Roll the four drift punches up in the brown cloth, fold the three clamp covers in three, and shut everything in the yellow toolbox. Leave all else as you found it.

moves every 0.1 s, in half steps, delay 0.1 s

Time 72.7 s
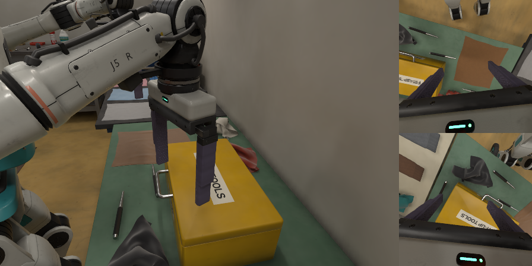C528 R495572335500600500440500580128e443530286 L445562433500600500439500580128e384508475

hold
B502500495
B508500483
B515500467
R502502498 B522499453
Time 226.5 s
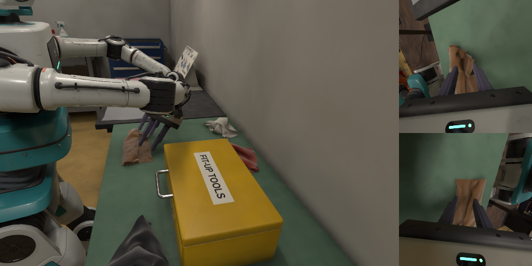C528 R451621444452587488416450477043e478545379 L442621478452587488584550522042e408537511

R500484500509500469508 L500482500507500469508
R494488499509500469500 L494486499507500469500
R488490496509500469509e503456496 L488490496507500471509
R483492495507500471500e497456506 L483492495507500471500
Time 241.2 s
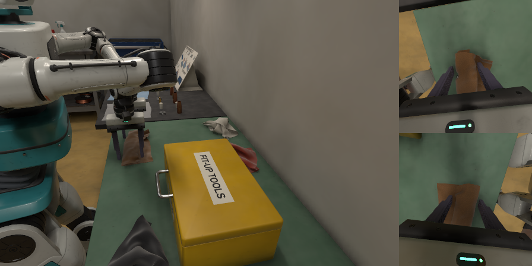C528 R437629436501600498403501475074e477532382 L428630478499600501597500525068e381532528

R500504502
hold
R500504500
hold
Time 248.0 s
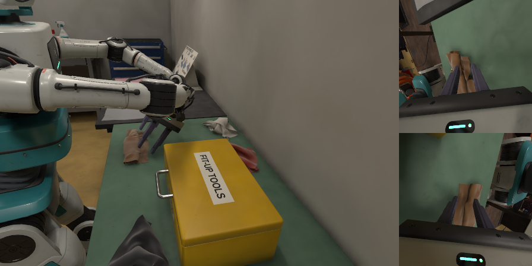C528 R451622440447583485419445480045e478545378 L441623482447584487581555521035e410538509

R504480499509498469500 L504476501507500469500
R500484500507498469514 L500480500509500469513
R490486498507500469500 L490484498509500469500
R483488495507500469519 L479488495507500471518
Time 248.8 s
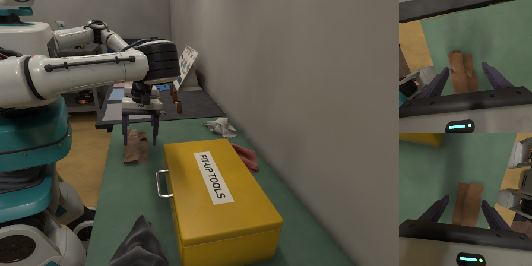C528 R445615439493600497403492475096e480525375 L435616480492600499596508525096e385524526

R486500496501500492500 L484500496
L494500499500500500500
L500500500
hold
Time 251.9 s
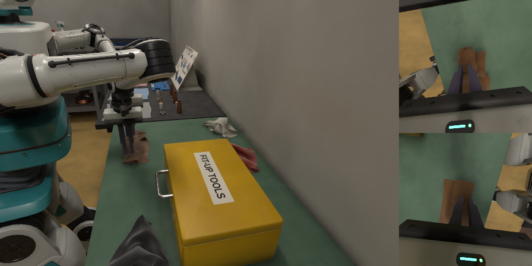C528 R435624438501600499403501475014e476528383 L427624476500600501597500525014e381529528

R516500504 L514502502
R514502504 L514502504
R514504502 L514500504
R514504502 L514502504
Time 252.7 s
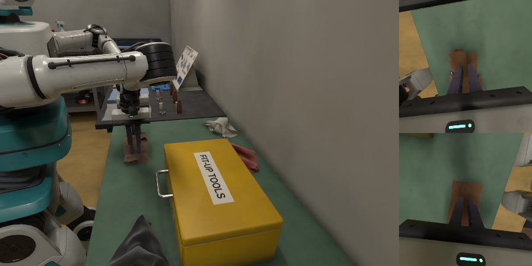C528 R442626439501600499403500475014e477529381 L433625478500600501597500525014e384529527

R516504504 L516502502
R516504502 L516502504
R516504502 L516502504
R516502504 L516502504
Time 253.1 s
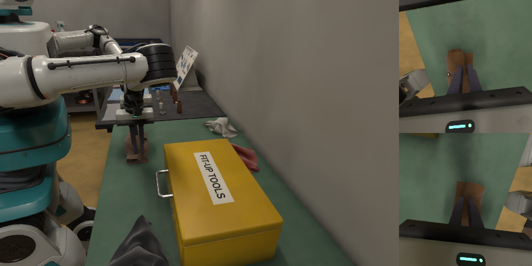C528 R445626440501600499403500475014e478529380 L436625478500600501597500525014e386530526

R516504504 L514502504
R514504502 L514502504
R514504502 L514502504
R516504504 L516502504
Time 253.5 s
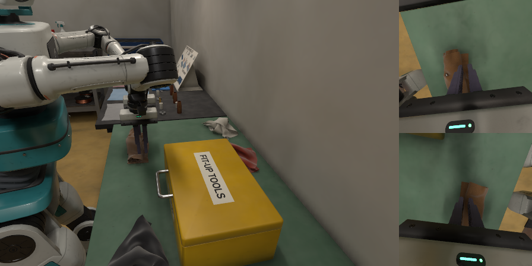C528 R448626441501600499403500475014e478530379 L439626479500600501597500525014e387530525

R512502504 L512500504
hold
hold
hold
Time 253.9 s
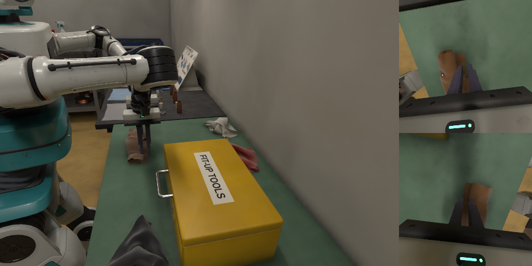C528 R450626442501600499403500475014e478530379 L441626480500600501597500525014e388530525

R500492500 L500494500
R498482500 L498486500
R494476497502502502500 L494480499
R490478496 L486480500498500500500
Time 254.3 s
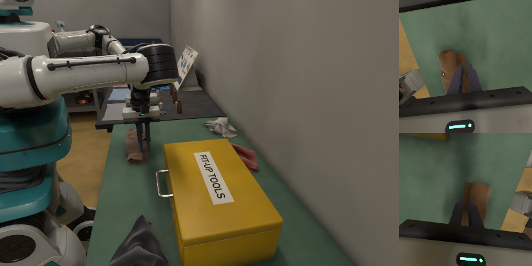C528 R450624442501600499403500475014e478529379 L441624480500600501597500525014e388529525

R481486495 L474486498
R469494493 L462496498
R459500490 L452502497
R455504489 L448502496
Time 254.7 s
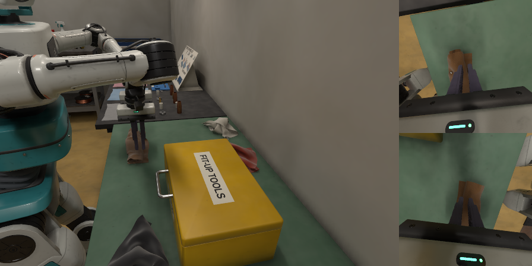C528 R445621440500600500403500476014e479527378 L434621479500600500597500525014e383528527

R465506491e494496513 L462506496
R479510495 L478510497
R490514498 L488514496
R494516499 L494516497
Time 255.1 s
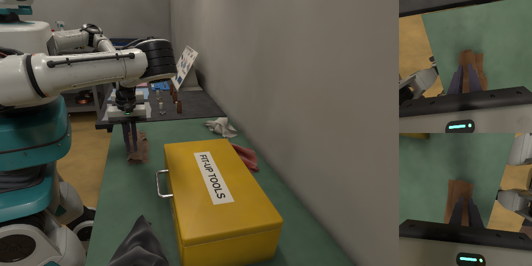C528 R438623439500600500403500475014e477527381 L427623478500600500597500525014e378529529

R496512499 L496514497
R498510498 L498510500
L500506500
hold
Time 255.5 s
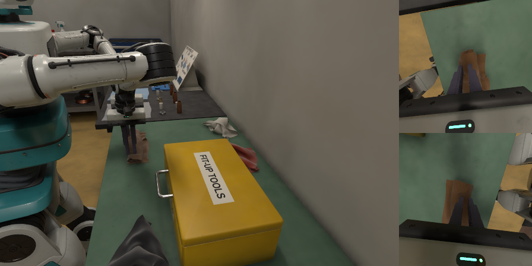C528 R437625438500600500403500475014e477529382 L426625478500600500597500525014e378530529

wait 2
R500502502
R500504500
R500506500 L500504500
R500508500
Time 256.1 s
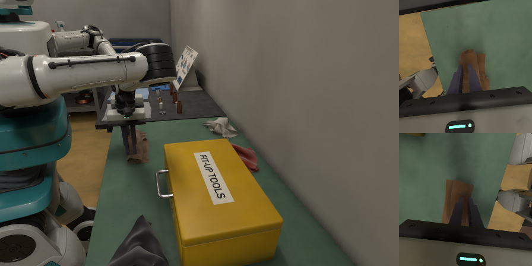C528 R437626438500600500403500475014e477529382 L426625478500600500597500525014e378531529

hold
L500506500
R502508500 L502506500
R506506501 L506504501
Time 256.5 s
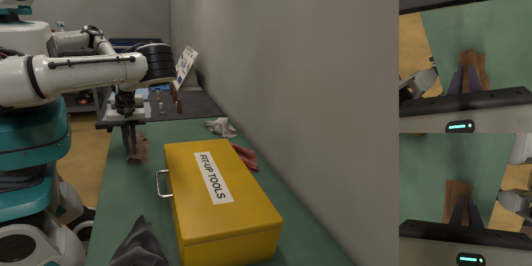C528 R437626438500600500403500475014e477529382 L426626478500600500597500525014e378531529

R508506501 L508504503
R510506502 L510504504
R510506502 L512506504
R510508502 L512504504
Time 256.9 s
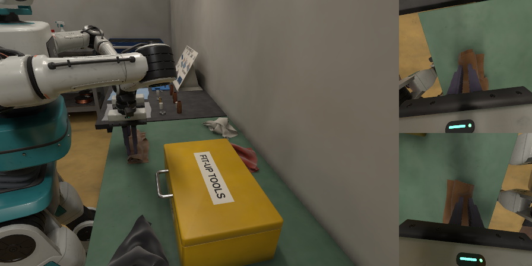C528 R438626439500600500403500475014e477530381 L428626478500600500597500525014e379531529

R510508502 L512504504
R512508502 L514506504
R512508502 L514506504
R512508502 L512506504
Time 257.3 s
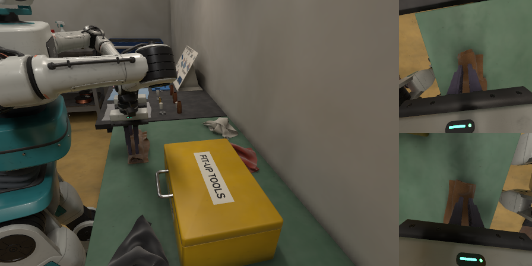C528 R440626439500600500403500475014e478530381 L430626479500600500597500525014e380531528

R512508500 L512506504
R512508500 L512506504
R512508502 L512506504
R510508502 L512506504
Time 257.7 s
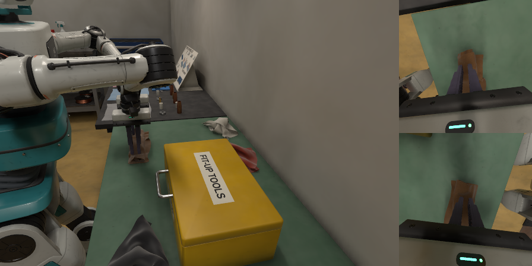C528 R441626440500600500403500475014e478530380 L432626479500600500597500525014e381531528

R510508502 L512506504
R512508502 L514506504
R512508500 L514506504
R512508500 L512508504
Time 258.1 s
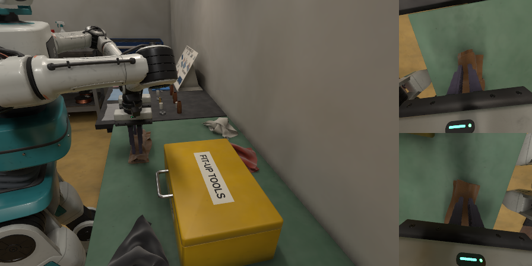C528 R443626440499600500403499475014e478530380 L434626480500600500597500525014e383531527

R512508502 L512506504
R512508502 L512506504
R512508502 L511506506
R512508500 L511506506
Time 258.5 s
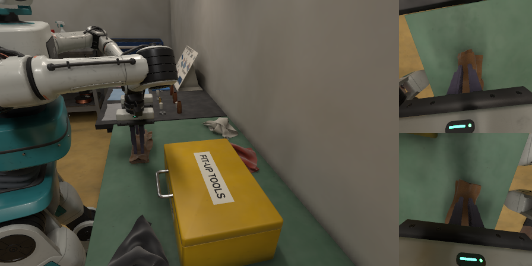C528 R444626440499600500403499475014e478530379 L436626480500600500597500525014e384531527

R510508500 L514506504
R510508502 L514506504
R510508502 L512506504
R508508501 L512506504
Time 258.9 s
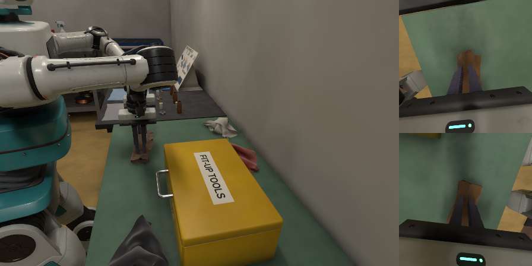C528 R446626441500600500403500475014e479530379 L438626481500600500597500525014e385531526

R506508499 L510506504
hold
R504508499
hold
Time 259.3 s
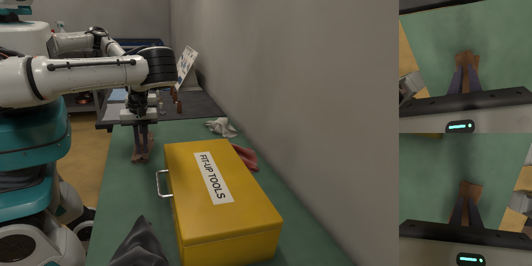C528 R447626441500600500403500475014e479531379 L440626481500600500597500525014e386531526

hold
hold
R504502499500500500503 L502502502500498500503
R504496499500500500513 L502496502500498500513
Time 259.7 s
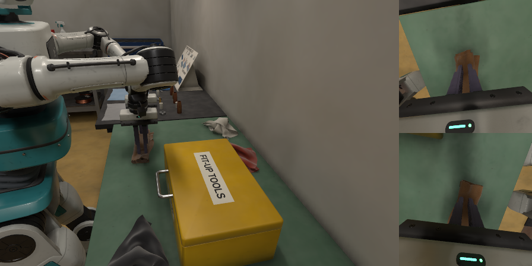C528 R447626441500600500403500475014e479531379 L440626481500600500597500525014e386531526

R502488500 L500488500
R500478500498500498534 L498480498500500500534
R496472497 L493472493
R494470499500500500527 L489470490502500500540
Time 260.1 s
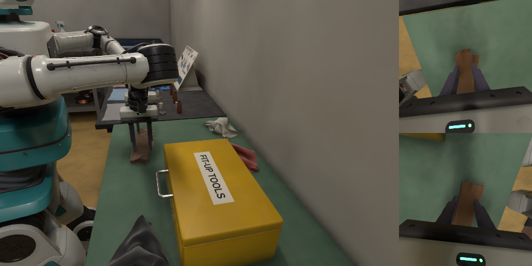C528 R448622441500600500403500475048e479529378 L439622481500600500597500526045e385530526

R492470499 L485470490
R486474496500500500521 L481474489500500500521
R486480496 L481480489
R490486498 L485486492
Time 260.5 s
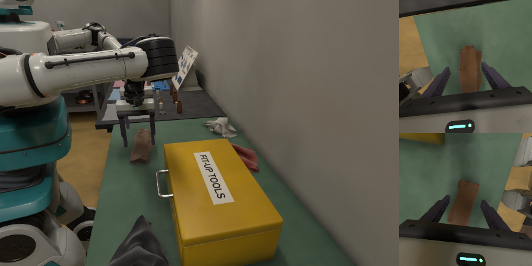C528 R445616440500600500403500475090e479525377 L436616479500600500597500526090e383527527

R494492499 L493494495
L498498498
hold
hold
R501494494500500500493
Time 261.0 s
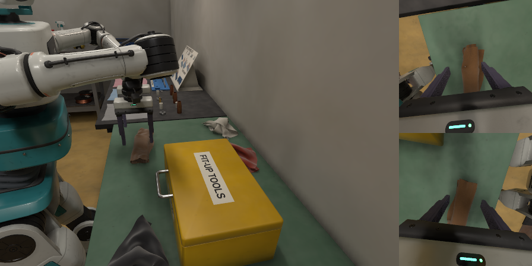C528 R444615440500600500403500475090e479524378 L434615478500600500597500526090e382526527

R502484486500500500480
R507472479
R511464471500500500469
R512462463e508470459
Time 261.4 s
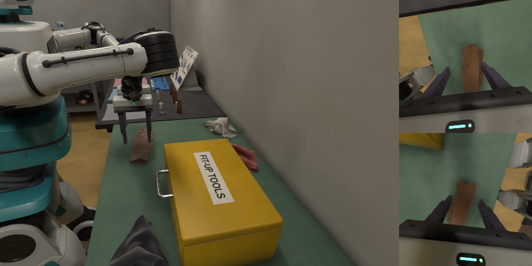C528 R445611437500600500403500475070e480522374 L434615478500600500597500526090e382526527

R515460458500500500491e507470453
R516462452e509476445
R518464446498500502492e507480440
R524464439e505478432
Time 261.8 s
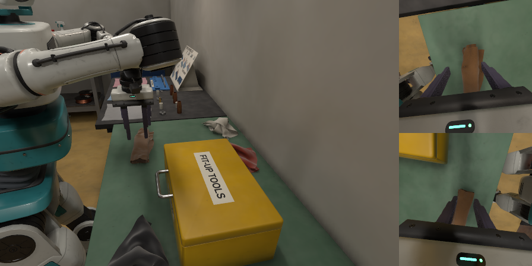C528 R448602428501600501403501475047e482516363 L434615478500600500597500526090e382527527

R527466433500500500493
R529466428
R532466422498500500496
R534472422
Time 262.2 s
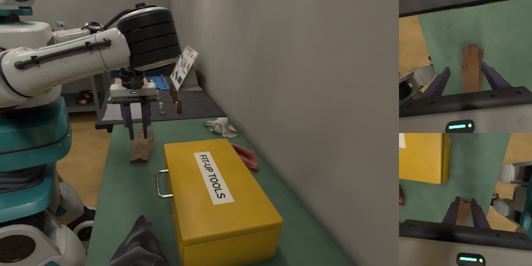C528 R454594413500600501403501476032e482512345 L434615478500600500597500526090e382527527

R536476425
R534484426
R531490430498500500497e474508419
R529496434e473512427
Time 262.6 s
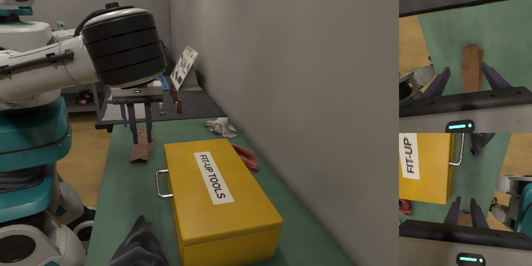C528 R462589396500600501403500475028e479514323 L434615478500600500597500526090e382527527

R528500438498500498500e472518433
R528504440e469518437
R527504442501500496500
R527508445501500494500
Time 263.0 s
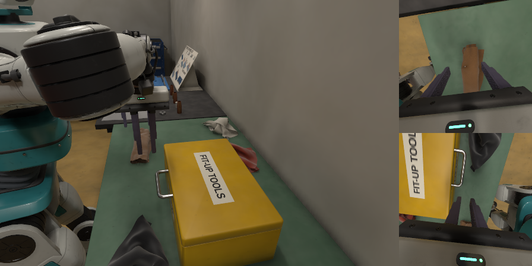C528 R468589382501600500403501475025e472517307 L434615478500600500597500526090e382527527

R526510447499500494500
R524512451499500494500
R521514459501500494500
R515514468501500494500
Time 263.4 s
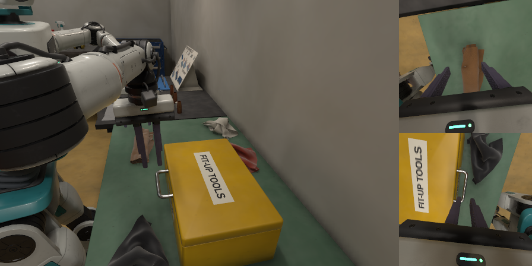C528 R474591370505600501403505475025e463523294 L435615478500600500597500526090e382527527

R509510479
R505506491
R503502496
hold
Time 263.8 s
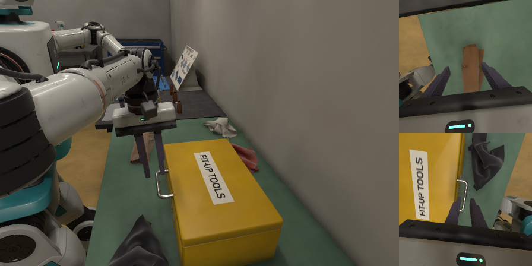C528 R476593365508600502403508475025e459526290 L434615478500600500597500526090e382527527

R500498500500500498500
hold
hold
R502506500
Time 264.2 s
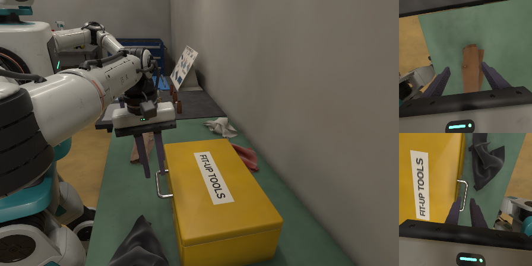C528 R476593365509600502404509475025e458527289 L434615478500600500597500526090e382527527

R502512500
R502518502500500502500
R502524502
R502528500
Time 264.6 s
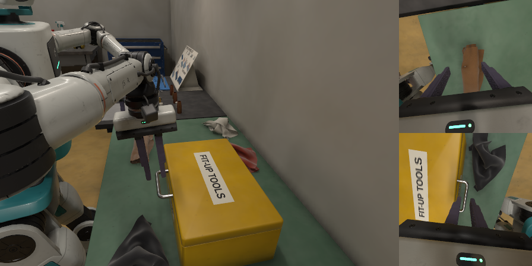C528 R476595365508600502403508475025e459527290 L434615478500600500597500526090e382527527

R502530500500500502500
R504528501
R504526501
R502520500
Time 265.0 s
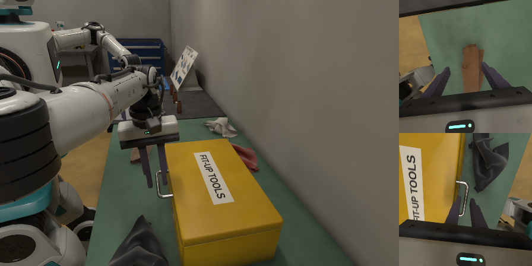C528 R477602365507600502403507475025e460528290 L434615478500600500597500526090e382527527

R500514500
hold
hold
hold
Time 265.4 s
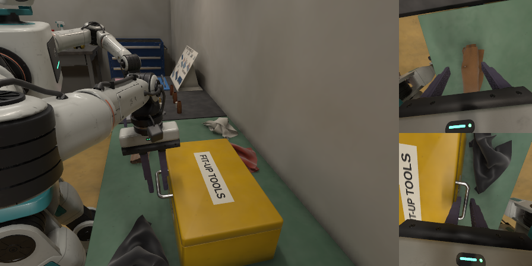C528 R477605365507600502403507475025e460529291 L434615478500600500597500526090e382527527

R500500500500500502475
hold
R500500500500500500500
hold
